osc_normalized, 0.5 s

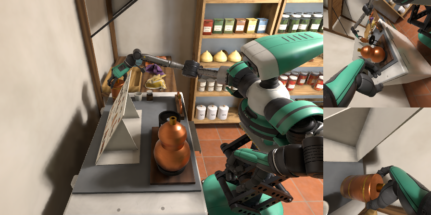R 739 -462 997, 26 -39 -88, 84 55 0, 82, tips 15 -1 125, 24 95 126, 6 95 125, -10 41 63, -21 39 57. L 402 384 1092, 42 5 -91, -13 99 0, 22, tips 15 -28 124, 24 -65 125, 7 -65 125, -10 -40 66, -21 -39 60. Base. Camera 654 693 1564, -13 -82 -55, -99 16 0

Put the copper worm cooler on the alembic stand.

[-0.243, 0.059, 0.330, -0.004, 0.001, 0.120, -0.40, 0.000, 0.000, 0.000, -0.005, -0.008, -0.003, 0.000, 0.000, 0.000, 0.001, 0.005, -0.024, -0.003, 0.005, -0.018, 0.000, 0.000, 0.000, 0.000, 0.000, 0.000, 0.55, 0.000, 0.000, 0.000, 0.000, 0.000, 0.000, 0.000, 0.000, 0.000, 0.000, 0.000, 0.000, 0.000, 0.000, 0.000, 0.000, 0.000, 0.000]
